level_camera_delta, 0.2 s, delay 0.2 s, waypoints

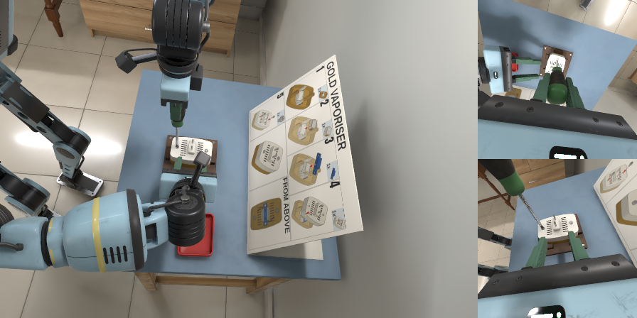R 8 665 335, 1 58 82, 100 0 -2, 42. L -31 540 399, 0 100 0, 0 0 100, 29. Camera 758, 16 87 47, 98 -18 0

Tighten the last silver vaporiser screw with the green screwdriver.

R501500500498500500500 L503506503500605500472
